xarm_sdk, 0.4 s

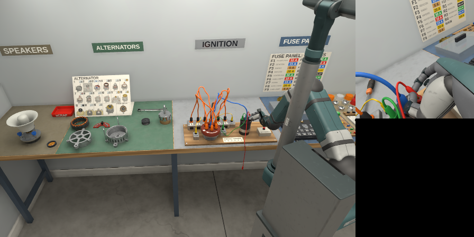R 165 678 992, -43 75 -50, 88 46 -7, 0, tips 19 37 106, 20 55 109, 7 45 63. Base. Camera -701 -343 1895, 28 76 -58, 93 -36 -2
arm.set_servo_cartesian([164.8, 677.5, 992.4, -171.5, -59.5, 110.3])
arm.set_gripper_position(0)
arm.move_thumb(19.3, 37.1, 105.9)
arm.move_index(19.8, 55.1, 108.8)
arm.move_middle(6.7, 45.3, 62.6)
base.move(0.0, 0.0, 0.0)

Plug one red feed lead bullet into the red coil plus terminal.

arm.set_servo_cartesian([166.3, 670.5, 982.5, -170.3, -58.7, 108.8])
arm.move_thumb(20.0, 55.8, 93.1)
arm.move_index(22.5, 36.0, 93.6)
arm.move_middle(6.7, 45.3, 62.7)
